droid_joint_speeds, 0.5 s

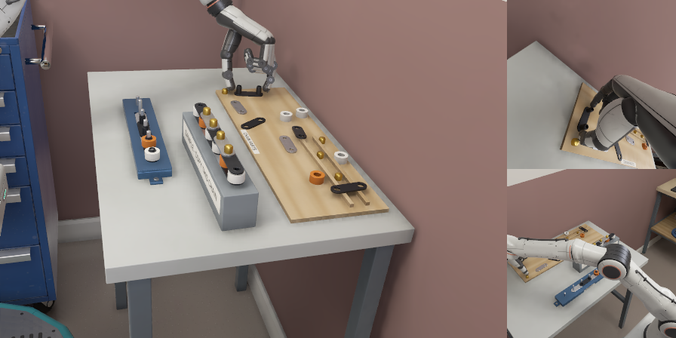R joints -31 42 60 -58 73 30, 764 285 887, -4 -24 -97, 98 -18 0, 43, tips 21 22 177, 22 111 178, 9 61 105, -14 57 94, -31 55 85. Torso joints 364. Base. Camera 373 -928 1392, 28 81 -51, 96 -28 8

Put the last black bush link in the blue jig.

[0.00, 0.00, 0.00, 0.00, 0.00, 0.00, 0.83, 0.000, 0.015, -0.001, 0.000, -0.013, -0.001, 0.000, 0.000, -0.002, 0.000, 0.000, 0.000, 0.000, 0.000, 0.000, 0.000, 0.000, 0.000, 0.000]
